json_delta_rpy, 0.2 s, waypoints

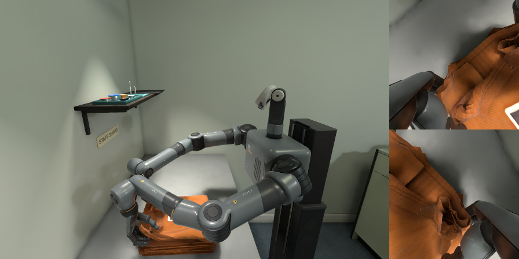R 588 -77 107, -76 -21 -61, 63 -6 -77, 41, tips 17 18 123, 26 75 124, 6 76 124, -15 75 121. L 589 135 104, -78 1 -63, -63 0 78, 41, tips 17 -18 123, 26 -76 124, 6 -75 124, -15 -75 121. Base. Camera 429 732 722, -4 -95 -29, -100 5 -2

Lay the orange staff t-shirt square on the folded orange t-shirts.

{"right": {"position": {"x": 19.3, "y": -1.2, "z": 0.6}, "rotation": {"roll": -0.1, "pitch": -2.1, "yaw": 0.0}, "thumb": {"thumb_x": -0.1, "thumb_y": 0.1, "thumb_z": 0.0}, "index": {"index_x": 0.1, "index_y": -0.2, "index_z": 0.0}, "middle": {"middle_x": 0.0, "middle_y": 0.5, "middle_z": 0.4}, "ring": {"ring_x": 0.1, "ring_y": 0.2, "ring_z": 0.0}}, "left": {"position": {"x": 18.5, "y": 1.2, "z": 0.7}, "rotation": {"roll": -0.3, "pitch": -2.3, "yaw": 0.0}, "thumb": {"thumb_x": 0.1, "thumb_y": -0.1, "thumb_z": 0.0}, "index": {"index_x": 0.3, "index_y": -0.6, "index_z": 0.0}, "middle": {"middle_x": 0.0, "middle_y": -0.1, "middle_z": 0.0}, "ring": {"ring_x": -0.5, "ring_y": 0.0, "ring_z": 0.0}}, "base": {"forward": 0.2, "left": 0.0, "turn_left": 0.0}}
